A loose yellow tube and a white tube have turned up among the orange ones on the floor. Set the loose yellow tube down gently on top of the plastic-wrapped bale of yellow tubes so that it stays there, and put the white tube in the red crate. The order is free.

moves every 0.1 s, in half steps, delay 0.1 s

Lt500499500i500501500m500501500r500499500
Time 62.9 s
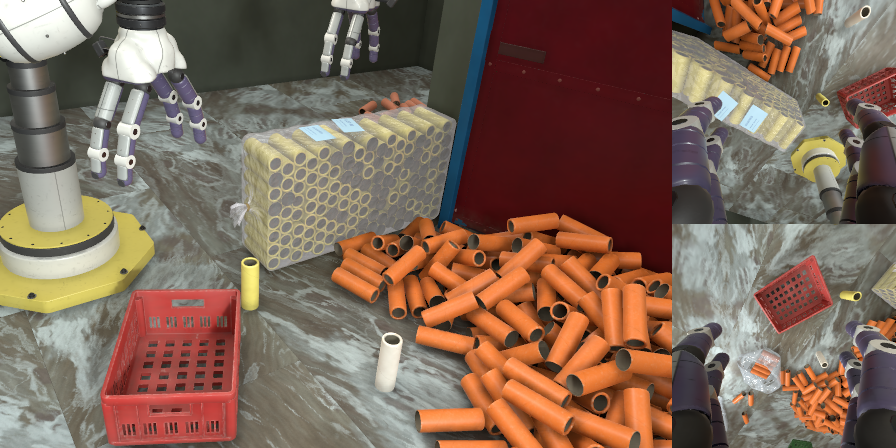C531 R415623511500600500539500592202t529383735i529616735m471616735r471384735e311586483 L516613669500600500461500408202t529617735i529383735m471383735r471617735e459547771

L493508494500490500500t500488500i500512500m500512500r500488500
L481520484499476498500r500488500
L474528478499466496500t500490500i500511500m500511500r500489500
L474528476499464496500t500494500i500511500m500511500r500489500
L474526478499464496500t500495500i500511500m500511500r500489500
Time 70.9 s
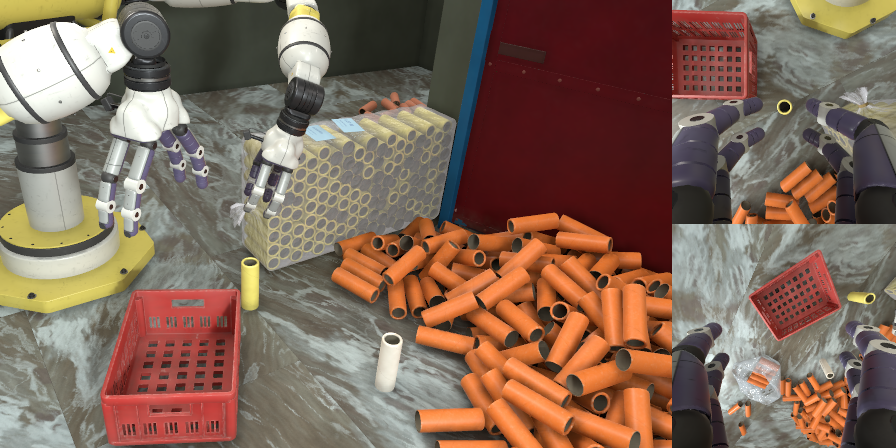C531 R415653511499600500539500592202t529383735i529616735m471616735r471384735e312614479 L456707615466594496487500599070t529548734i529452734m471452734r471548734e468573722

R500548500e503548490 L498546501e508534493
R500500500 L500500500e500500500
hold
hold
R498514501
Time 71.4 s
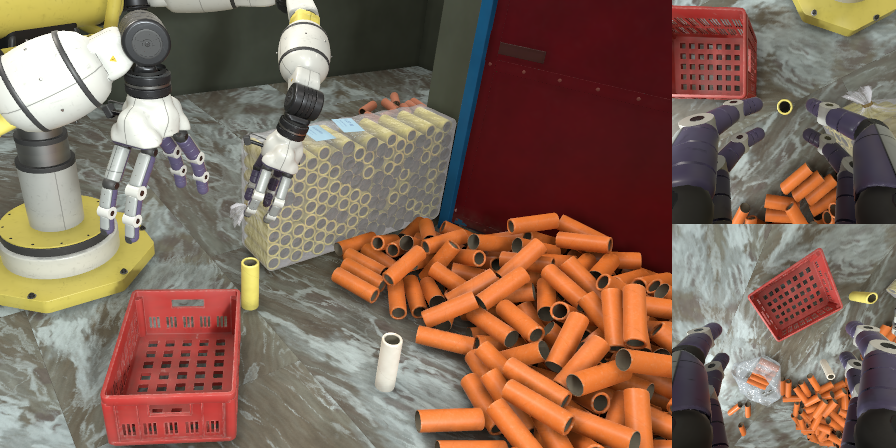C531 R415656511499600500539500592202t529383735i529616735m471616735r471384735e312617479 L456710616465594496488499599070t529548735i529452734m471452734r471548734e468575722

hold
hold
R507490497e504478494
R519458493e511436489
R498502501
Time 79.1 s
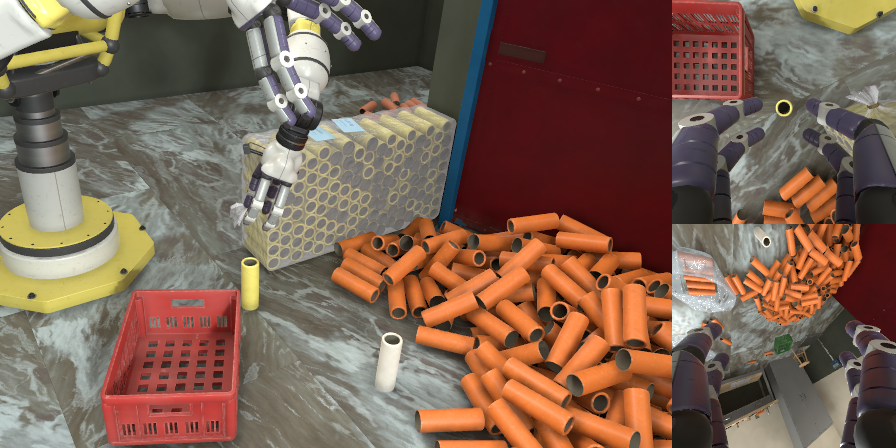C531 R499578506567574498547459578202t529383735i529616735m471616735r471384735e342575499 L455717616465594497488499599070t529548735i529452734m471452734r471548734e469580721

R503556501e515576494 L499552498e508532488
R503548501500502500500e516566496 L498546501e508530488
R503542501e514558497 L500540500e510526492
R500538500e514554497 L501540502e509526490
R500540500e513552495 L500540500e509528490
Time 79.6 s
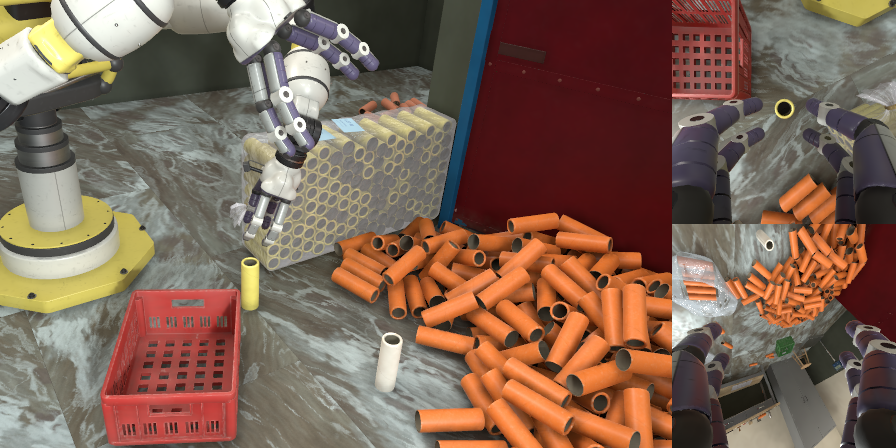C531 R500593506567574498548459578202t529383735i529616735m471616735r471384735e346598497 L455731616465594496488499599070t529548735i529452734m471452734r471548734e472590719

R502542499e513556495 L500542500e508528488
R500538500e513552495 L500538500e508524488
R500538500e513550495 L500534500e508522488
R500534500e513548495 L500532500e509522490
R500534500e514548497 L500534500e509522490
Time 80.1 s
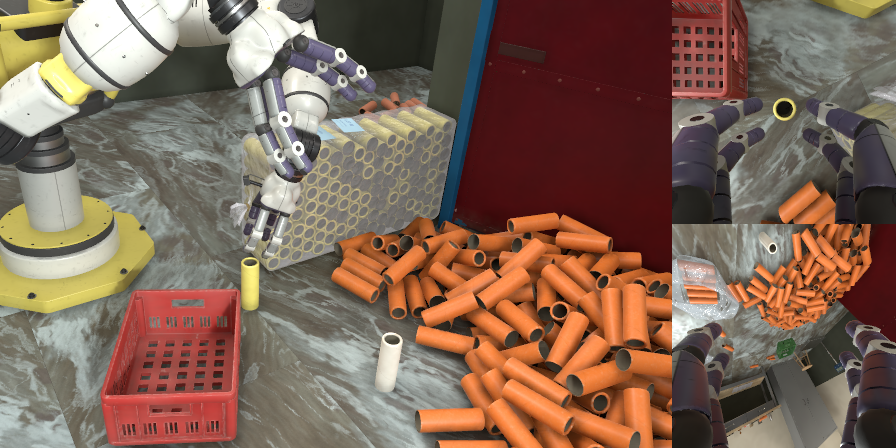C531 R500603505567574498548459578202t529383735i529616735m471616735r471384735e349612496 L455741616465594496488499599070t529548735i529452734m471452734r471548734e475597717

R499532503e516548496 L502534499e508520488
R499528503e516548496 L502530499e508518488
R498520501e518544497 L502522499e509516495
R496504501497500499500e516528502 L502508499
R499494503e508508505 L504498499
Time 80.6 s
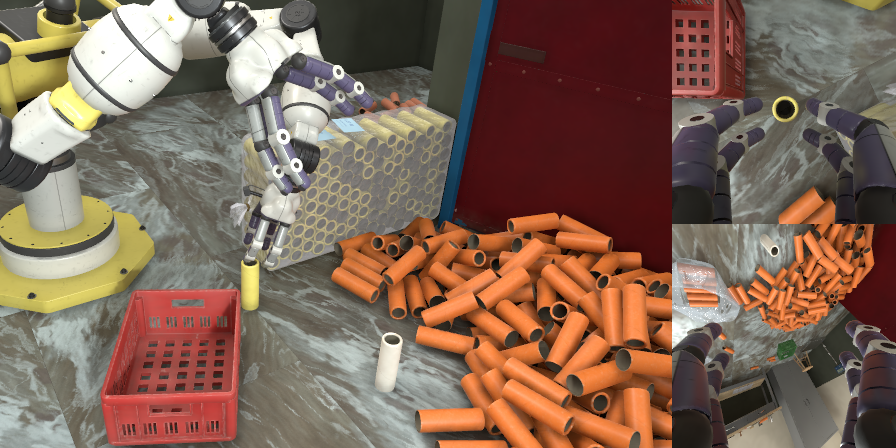C531 R499610506568574498548459578202t529383735i529616735m471616735r471384735e354625495 L456748616465594496487499599070t529548735i529452734m471452734r471548734e477601715

hold
hold
R503516497501500502500
hold
L496510501499500498500
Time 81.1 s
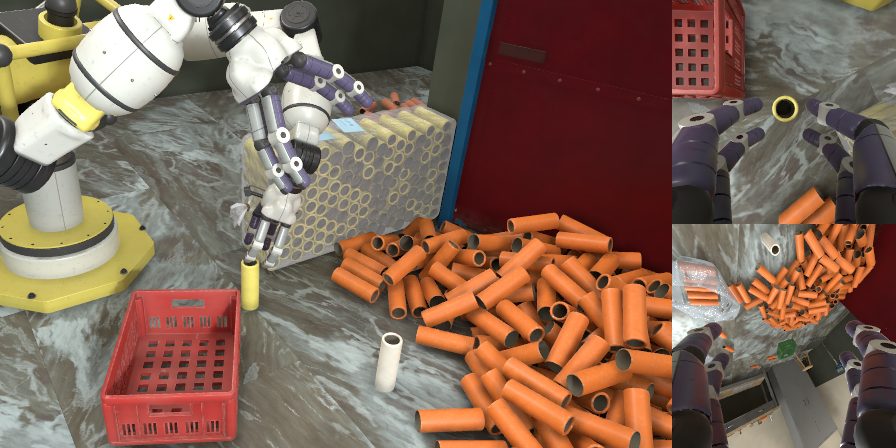C531 R499609506568573497547459578202t529383735i529616735m471616735r471384735e354624495 L456748616465594496488499599070t529548735i529452734m471452734r471548734e477601715

L487540505499500496500e497496482
L478572509e499508468
L478586504e502530465
L481586501t500499500i500501500m500501500r500499500
L482578498t500496499i500506499m500506499r500494499
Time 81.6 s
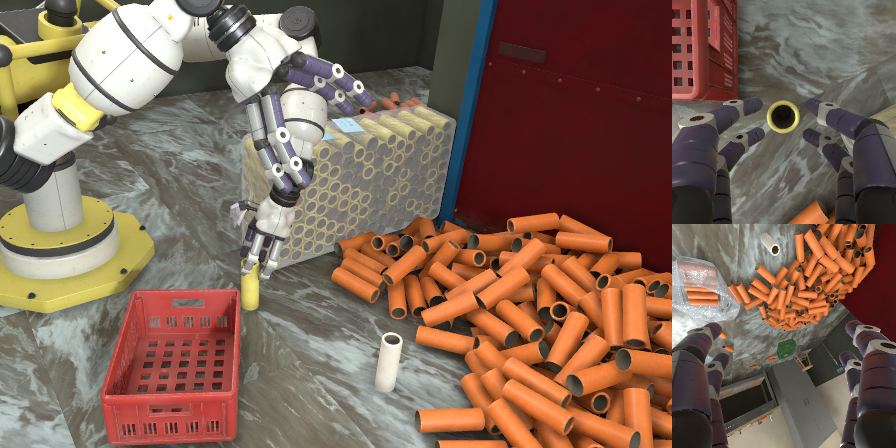C531 R499608506568573497547459578202t529383735i529616735m471616735r471384735e354624495 L451765617466594496488499599070t529548735i529452734m471452734r471548734e477607707

L489556498t500499500i500501500m500501500r500499500
L496526500t500497499i500505499m500505499r500495499
Lt500500501i500501500m500501500r500499500
Lt500497500i500505500m500505500r500495500
Lt500496501i500503501m500503501r500497501
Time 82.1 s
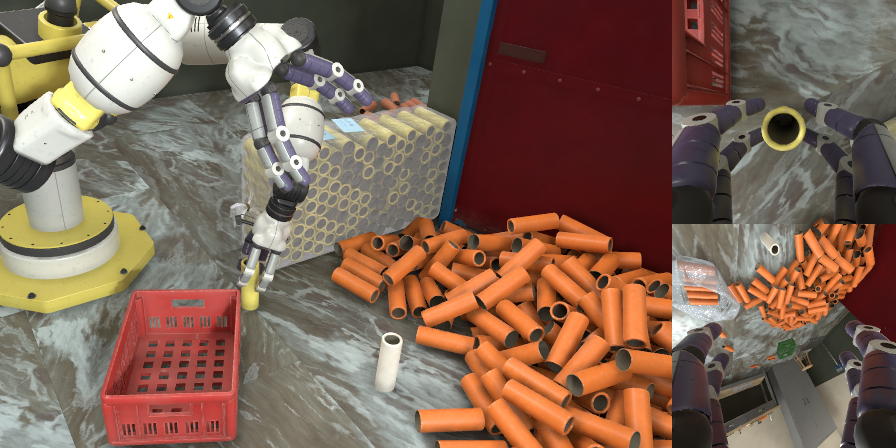C531 R499608506568573497547459578202t529383735i529616735m471616735r471384735e354624495 L450772616466594496488500599063t529545734i529457734m471457734r471543734e477612705

Lt500495500i500503501m500503501r500497501
Lt500495500i500504500m500504500r500496500
Lt500495500i500505500m500505500r500495500
Lt500495500i500505500m500505500r500495500
Lt500495500i500505500m500505500r500495500
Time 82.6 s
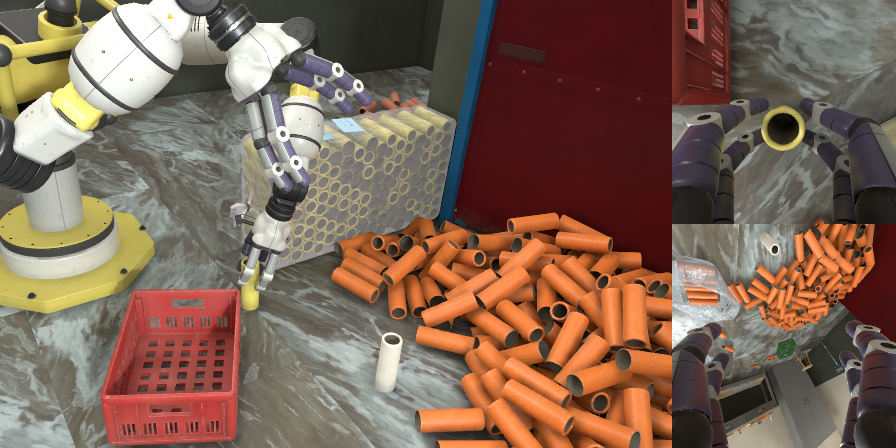C531 R499608506568573497547459578202t529383735i529616735m471616735r471384735e354624495 L450772616466594496488500599048t529537735i529463734m471463734r471537734e477611705

Lt500495500i500505500m500505500r500495500
Lt500495500i500505500m500505500r500495500
Lt500495500i500505500m500505500r500495500
Lt500495500i500505500m500505500r500495500
Lt500495500i500505500m500505500r500495500
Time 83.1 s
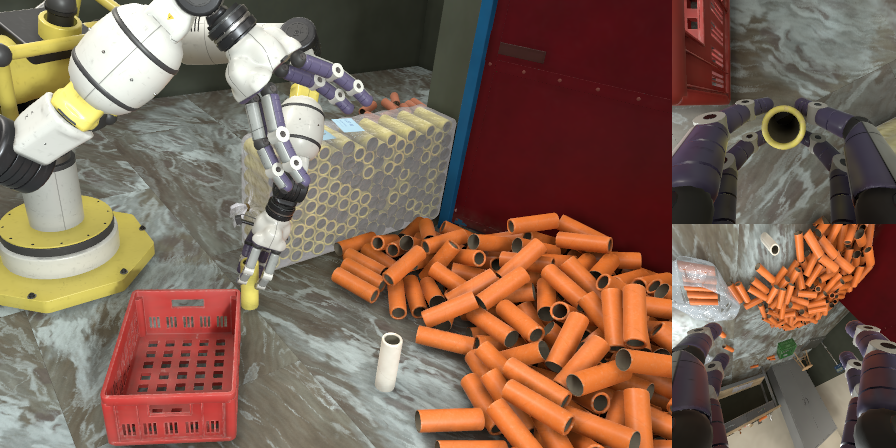C531 R499609506568573497547459578202t529383735i529616735m471616735r471384735e354624495 L450772616466594496488500599031t529528735i529471735m471471735r471529735e477611705

Lt500499500i500505500m500501500r500499500
Lt500498499i500503499m500503499r500497499
Lt500496498i500506497m500507497r500493497
Lt500492497i500510496m500511496r500489496
hold
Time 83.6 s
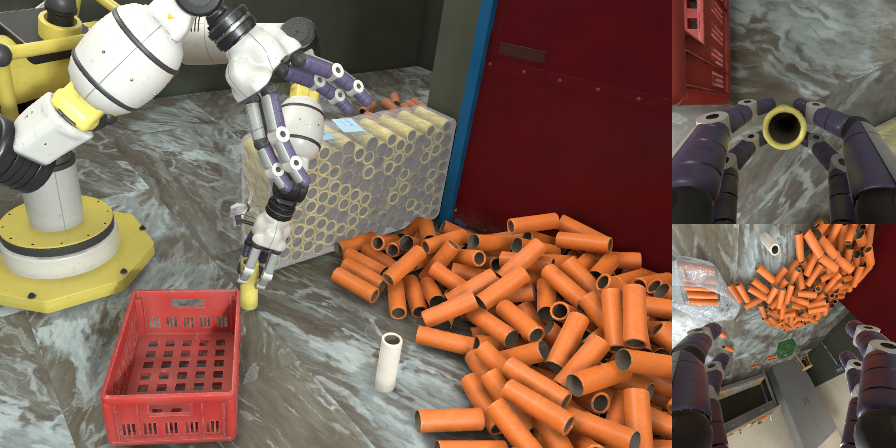C531 R499609506568574497547459578202t529383735i529616735m471616735r471384735e354624495 L450772616466594496488500599026t530526734i529475734m471474734r471526734e477611705

Lt500494498
hold
L500488500
L500462500
L500436500e494444511
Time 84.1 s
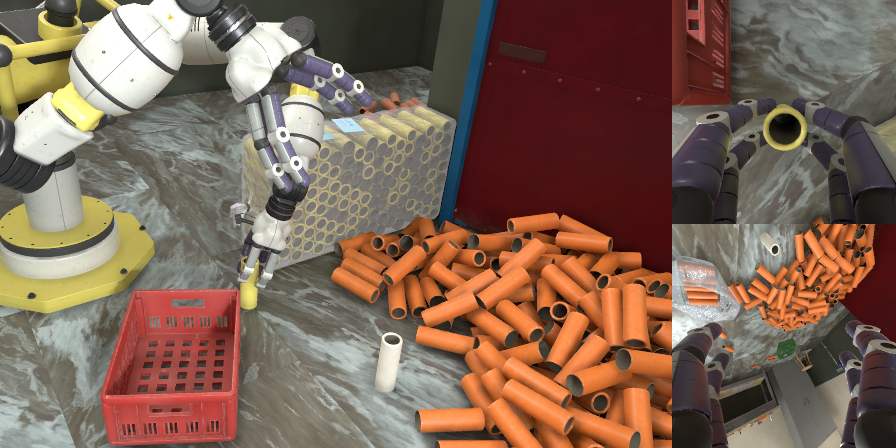C531 R499609506568574497547459578202t529383735i529616735m471616735r471384735e354624495 L450769616466594496488500599024t530525734i529475734m471474734r471526734e477609706

L500416500e490428512
L498414501e489432515
L498422501e490446512
L497440499e492460514
L500472500
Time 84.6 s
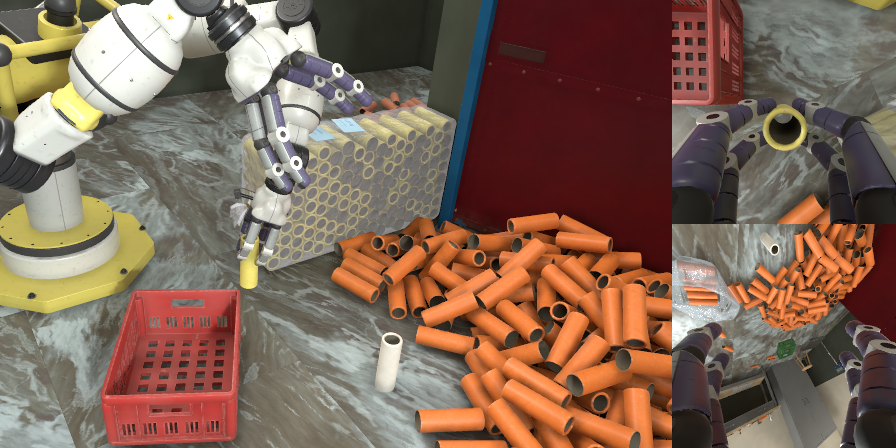C531 R499609506568573498547459578202t529383735i529616735m471616735r471384735e354624495 L450748616467594495487501599024t530525734i529475734m471474734r471526734e474592710

hold
L500502500501500502500
hold
hold
L501464502500506500500
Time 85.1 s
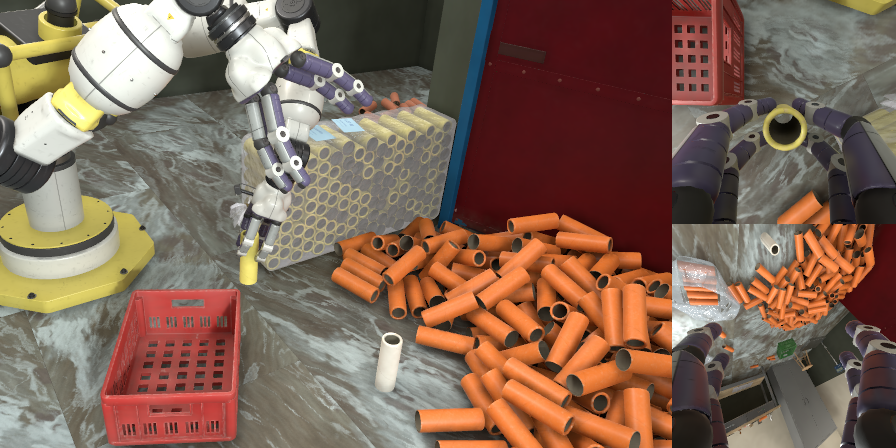C531 R499609506568573497547459578202t529383735i529616735m471616735r471384735e354624495 L450747617467594496487500599024t530525734i529475734m471474734r471526734e474592710

L502424506501514502500
L505396507500520500500
L504392509502522499500
L501390513503524501500
L501390515503524501500
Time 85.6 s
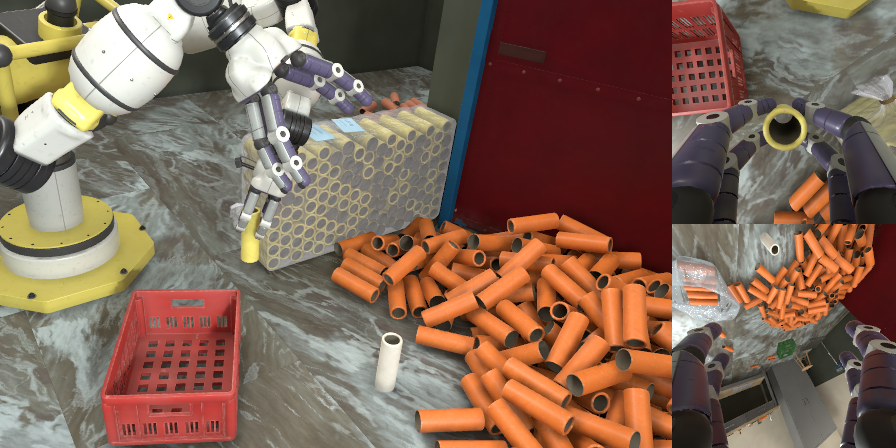C531 R499609506568573497547459578202t529383735i529616735m471616735r471384735e354624495 L450722619467594500505501600024t530525734i529475734m471474734r471526734e470578718

R501498502 L505390518503526501500
L505388519503528503500
L505390524505528502500
L505392524504530500500
L504390526503530501500e479458517
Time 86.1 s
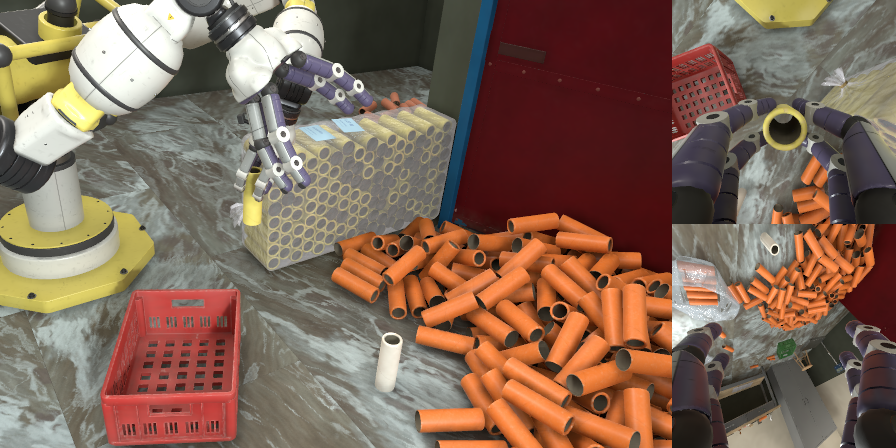C531 R499609506568573497547459578202t529383735i529616735m471616735r471384735e354624495 L452692625469595509530501595024t530525734i529475734m471474734r471526734e465567726

L506392532503530501500e477458519
L507392534503530501500e488480526
L508394538505530502500e497498531
L510400543505530502500e493492526
L509402546504530500500
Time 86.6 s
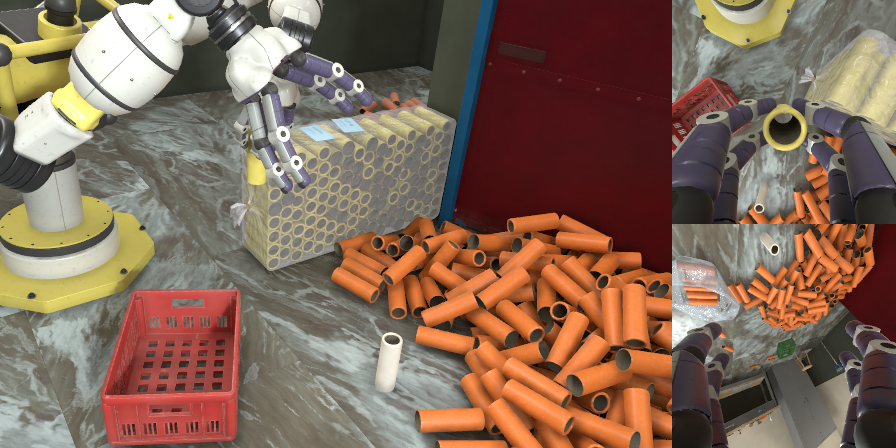C531 R499609506568574497547459578202t529383735i529616735m471616735r471384735e354624495 L454663635473595516555501584024t530525734i529475734m471474734r471526734e462561737

L507398553504532500500
L510404558504530500500
L514410563504530500500
L513416568504528500500
L513420579505528502500e479484545
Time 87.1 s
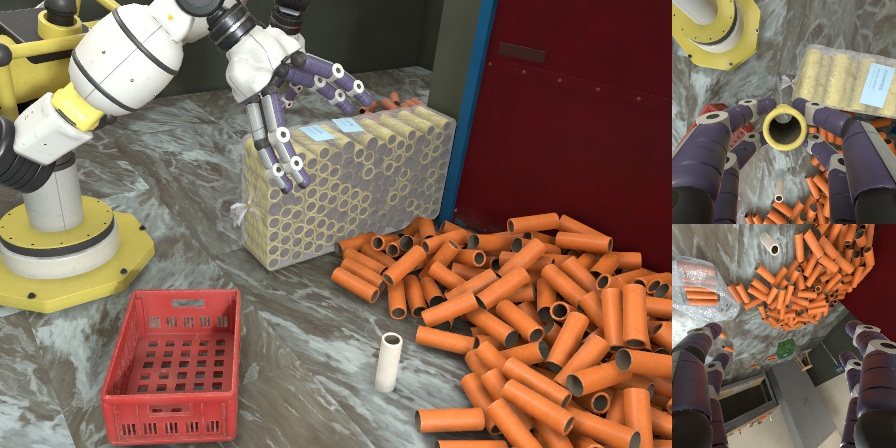C531 R499609506568573497547459578202t529383735i529616735m471616735r471384735e354624495 L457638652480595522576501566024t530525734i529475734m471474734r471526734e456556750

L516430588504528500500
L517448596506526500500
L520470604506524500500
L520500604504524500500e490532575
L519530600504522500500e491540576
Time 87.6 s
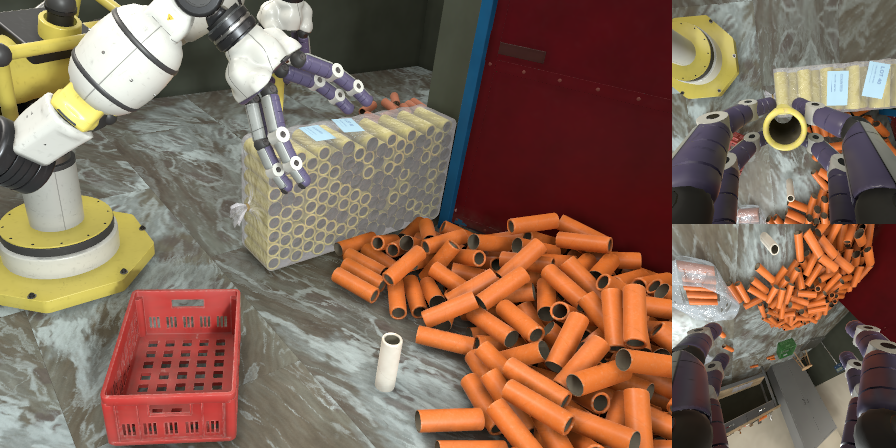C531 R499609506568573497547459578202t529383735i529616735m471616735r471384735e354624495 L462627678486596526589501546024t530525734i529475734m471474734r471526734e452560771

L516562582506516500500
L514584565506510500500
L509600546504506500500
L504602526e509542522
L502584512e508528510
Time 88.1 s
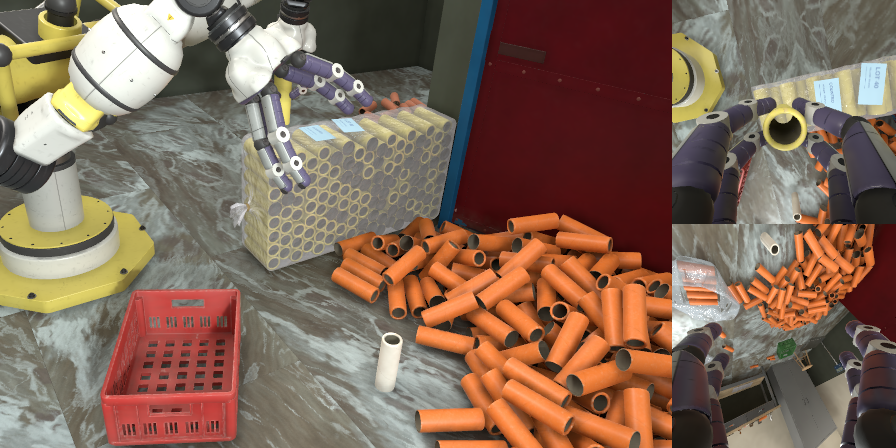C531 R499609506568573497547459578202t529383735i529616735m471616735r471384735e354624495 L465649694488595529593500537024t530525734i529475734m471474734r471526734e453575785

L501562504e508520503
L500538500e504512500
L500520500
L500510500
hold
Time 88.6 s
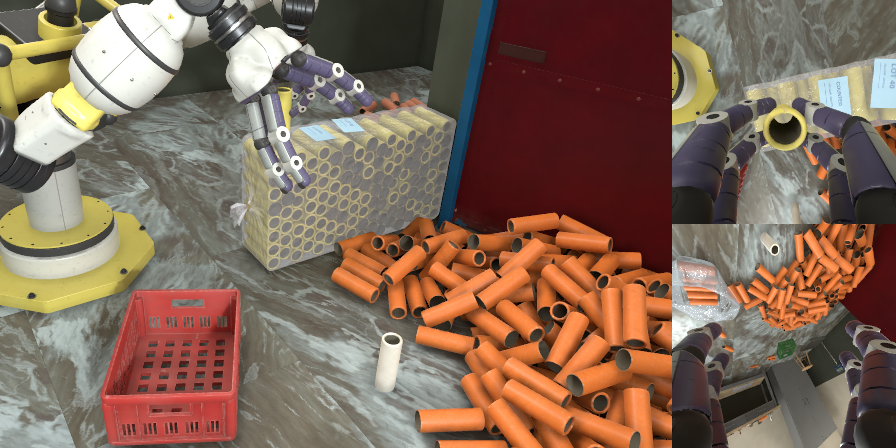C531 R499609506568574497547459578202t529383735i529616735m471616735r471384735e354624495 L466660694488595530593500538024t530525734i529475734m471474734r471525734e454578785

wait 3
Lt499496499i501506498m501506498r501494498
Lt500499499i500502499m500502499r500498499
Lt500501500i500499500m500499500r500501500
Lt500503500i500497500m500497500r500503500
Lt500505500i500495500m500495500r500505500
Lt500516500i500484500m500485500r500516500
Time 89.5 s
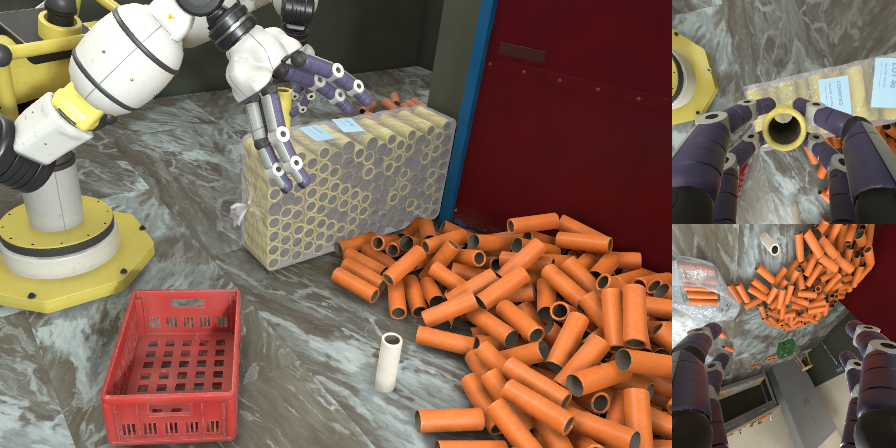C531 R499609506568574497547459578202t529383735i529616735m471616735r471384735e354624495 L466660694488595529593500537030t530528734i529472734m471472734r471528734e454578785

Lt500514501r500514501
Lt500508501i500491501r500509501
Lm500498501
hold
hold
hold
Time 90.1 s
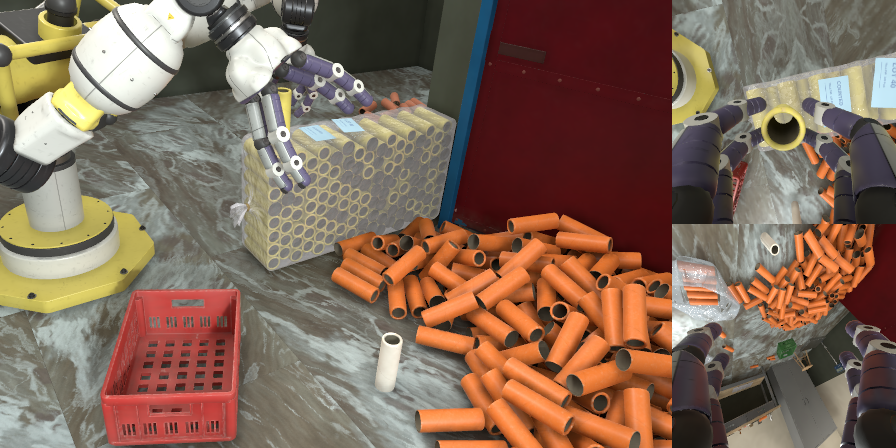C531 R499609506568573497547459578202t529383735i529616735m471616735r471384735e354624495 L466660694488595529593500537058t530542735i529458735m471459735r471542735e454578785

hold
L500468496t500506500i500494500m500494500r500506500
L503434490
L507408485e492458479
L510400477e490446469
L518418459503508501500e503448441
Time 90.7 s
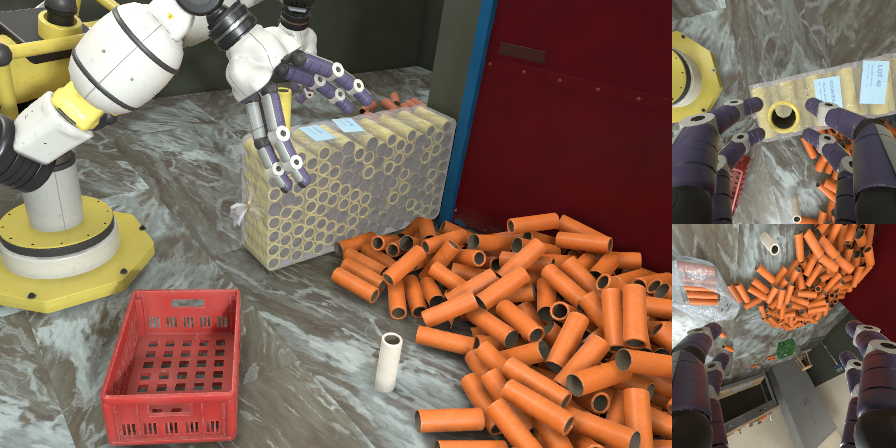C531 R499608506568573497547459578202t529383735i529616735m471616735r471384735e354624495 L467642691488595528593500538070t530548735i529452735m471453735r471548735e452571782

L529446435505518502500t500504500i500496500m500496500r500504500
L536492415507526502500
L541522405508534499500
L541538401508538499500i500499500r500501500e530484383
L538540404506538498500e523490393
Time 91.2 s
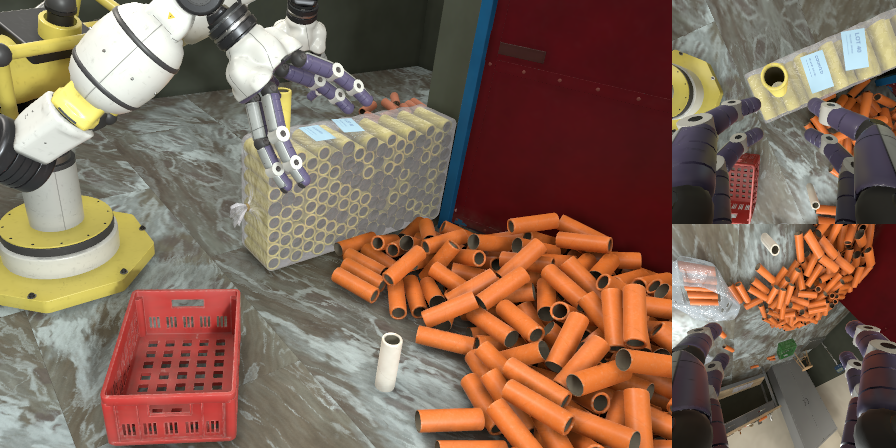C531 R499609506567574497548459578202t529383735i529616735m471616735r471384735e354624495 L477639669494593536599502513077t530551735i529449735m471449735r471551735e459563754

L536538409503538497500e520498402
L536538409502540495500e516502408
L534536414502538495500e512504414
L534538414502538495500e510508419
L533536419502540495500
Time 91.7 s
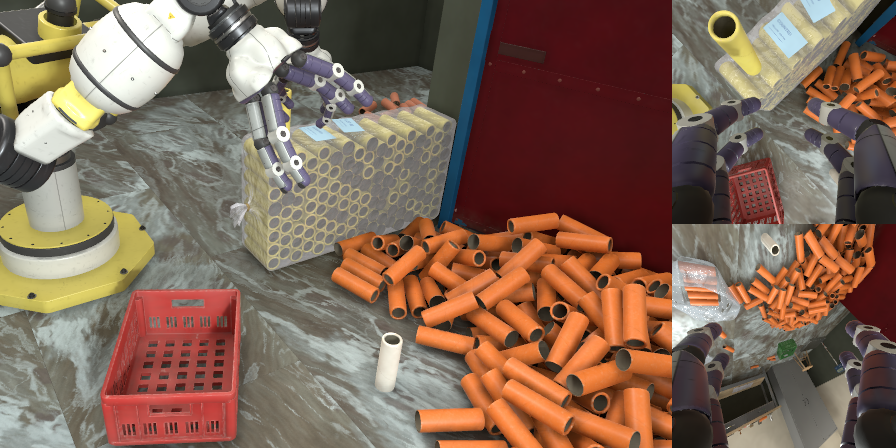C531 R499609506567574497548459578202t529383735i529616735m471616735r471384735e354624495 L487649646507591541597503478077t530551735i529449735m471449735r471551735e464564727

L531536419502540493500
L531538419502540493500
L529536425502540493500
L530536427502540493500
L529536425501540491500e497510448
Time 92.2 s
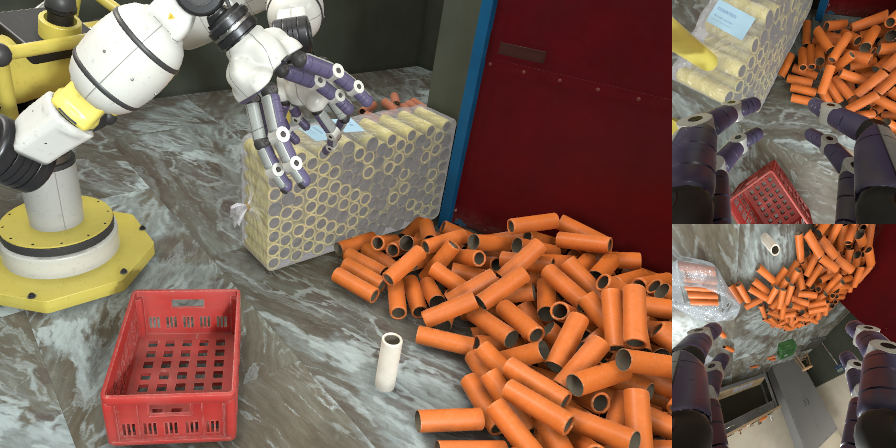C531 R499609506568574497547459578202t529383735i529616735m471616735r471384735e354624495 L496658625524589540583502445077t530551735i529449735m471449735r471551735e465569708

L530538427501540491500e497510452
L530538427500540494500e496510456
L528538427500540494500e499516464
L530540427499540492500e501520470
L529540429499540492500e501518474
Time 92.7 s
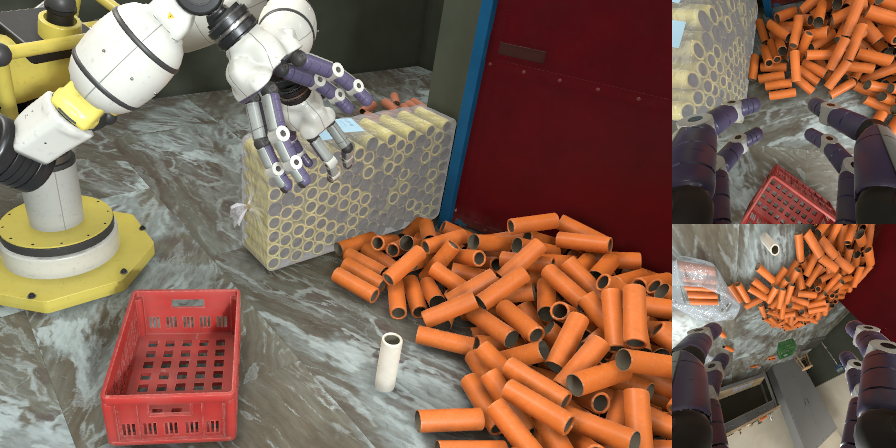C531 R499609506567574497548459578202t529383735i529616735m471616735r471384735e354624495 L504669605540586532559502419077t530551735i529449735m471449735r471551735e464573694

L530540428499542492500
L531540430498540490500
L530542428497540493500
L530546428497542493500
L532546428496542491500
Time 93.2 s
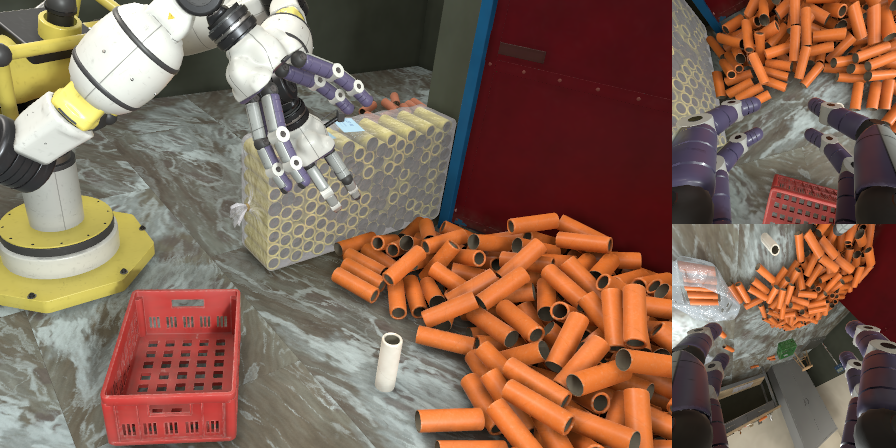C531 R499609506568574497548459578202t529383735i529616735m471616735r471384735e354624495 L513680584553583516526503403077t530551735i529449735m471449735r471551735e464580685

L532548428496540491500
L534552427496540491500e506530489
L536558426495542493500e509532495
L540558425493542492500
L540566425493542492500
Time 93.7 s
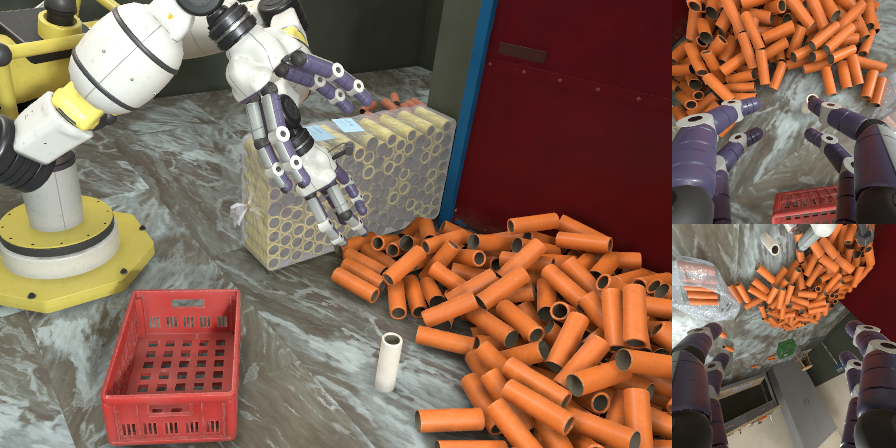C531 R499609506568574497547459578202t529383735i529616735m471616735r471384735e354624495 L523694563559580496491502400077t530551735i529449735m471449735r471551735e465590679

L540572427493540492500
L541576433493536492500
L542580441493532494500
L538580453493522494500
L530572467494512496500e500550483
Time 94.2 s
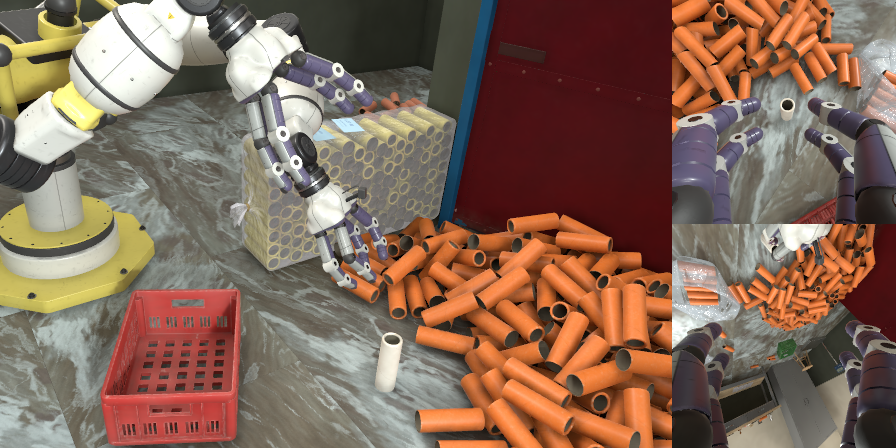C531 R499609506568574497548459578202t529383735i529616735m471616735r471384735e354624495 L534714546559578478463502407077t530551735i529449735m471449735r471551735e467607673

L517542483
L507514495
hold
hold
hold
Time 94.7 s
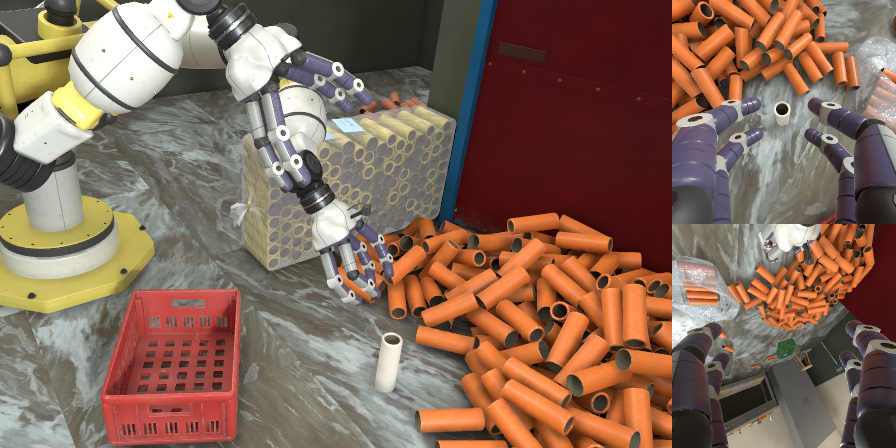C531 R499609506568574497547459578202t529383735i529616735m471616735r471384735e354624495 L536720543559577475461500408077t530551735i529449735m471449735r471551735e466610671

hold
L509524496
L519556495
L523584493
L527588492497500497500
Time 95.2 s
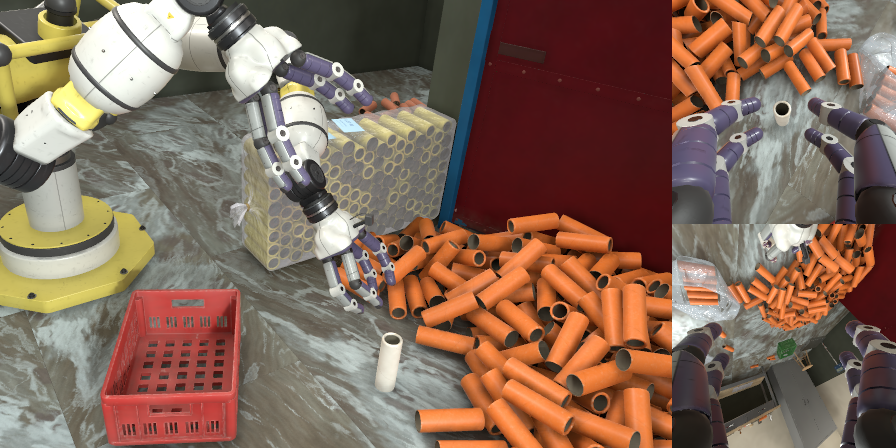C531 R499609506567574497548459578202t529383735i529616735m471616735r471384735e354624495 L539731542558578476461501408077t530551735i529449735m471449735r471551735e466619668

L531586490
L531590490
L527592487
L530592489
L529590487
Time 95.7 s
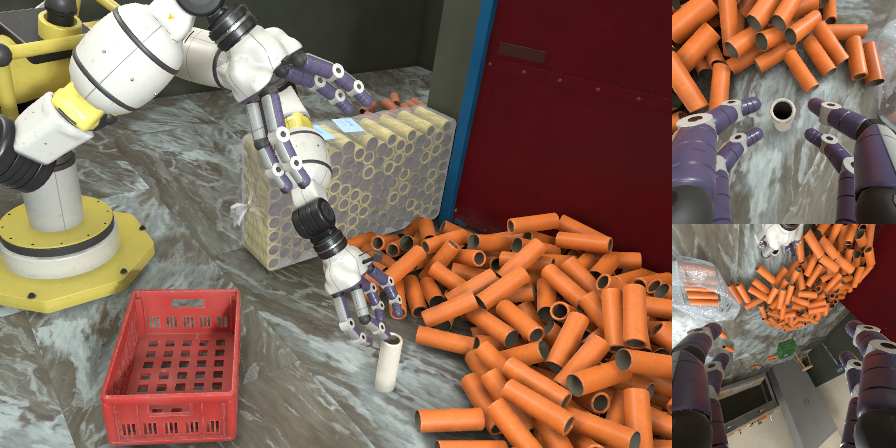C531 R499609506568574497548459578202t529383735i529616735m471616735r471384735e354624495 L546752540558577475461500408077t530551735i529449735m471449735r471551735e462635662

L529586487t500496500i500504500m500504500r500496500
L524576489t500497499i500505499m500505499r500496499
L519562493t500497500i500503500m500503500r500497500
L510532494t500497499i500504499m500504499r500496499
L505510496t500501500i500500501m500501500r500501500
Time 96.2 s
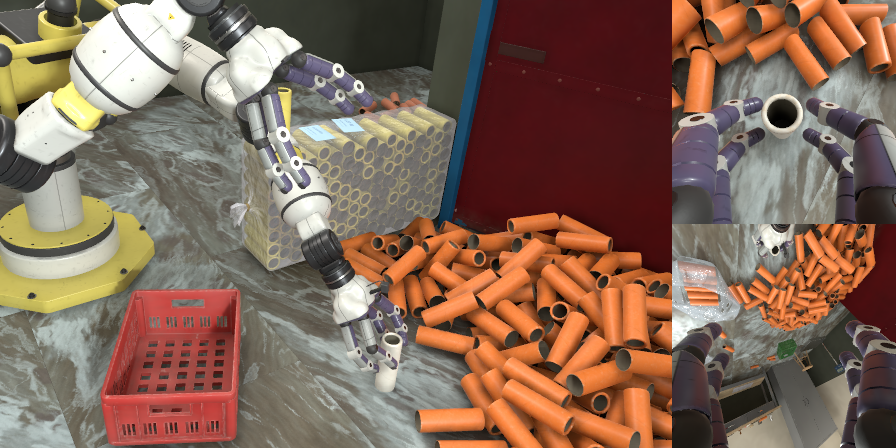C531 R499609506568574497547459578202t529383735i529616735m471616735r471384735e354624495 L553773537558577475461499408068t530547734i529453734m471453734r471547734e450658651

Lt499500500m500499500r500500501
Lt500496501i500504501m500504501r500496501
Lt500496500m500504500
Lt500495500i500506499m500505500r500494500
Lt500495500i500506499m500505500r500494500
